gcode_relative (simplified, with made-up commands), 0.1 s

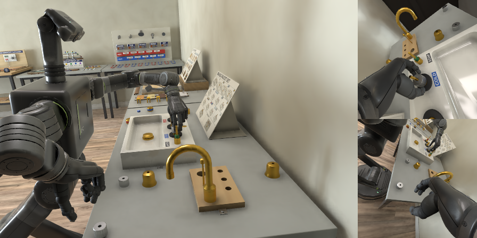R 177 -423 178, 1 1 -100, 39 92 1, 42, tips 15 18 124, 24 76 125, 6 76 125, -10 40 66, -22 39 60. L 422 155 112, 0 1 -100, -21 98 1, 40, tips 15 -19 125, 24 -74 125, 6 -74 125, -10 -41 61, -21 -39 55. Base. Camera 361 -895 519, 7 94 -33, 99 -10 -6

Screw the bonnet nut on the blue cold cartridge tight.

T1 G91 G1 X0.0 Y0.0 Z0.0 A0.0 B0.0 C0.0 S42.1
T2 G91 G1 X0.1 Y0.7 Z-0.2 A0.0 B-0.2 C9.2 S39.2
T2 M100 (little) -0.3 -0.1 1.6
